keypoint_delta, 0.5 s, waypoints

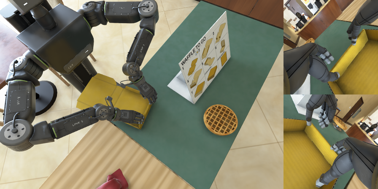R -106 773 221, 18 98 6, 98 -18 -6, 81, tips 13 -10 103, 17 85 105, 4 90 105, -10 90 102, -24 88 86. L -30 750 307, 6 99 -12, -73 12 68, 32, tips 13 -17 104, 18 -62 105, 4 -62 105, -10 -63 102, -23 -64 92. Base. Camera 826, -8 91 41, 100 8 0

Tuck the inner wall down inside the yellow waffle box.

R502510501499496500480507501t500500500i497490502m504483501r500500500l501501500 L487523507502500492492499495t500500500i500500500m500500499l500500500 B500500500
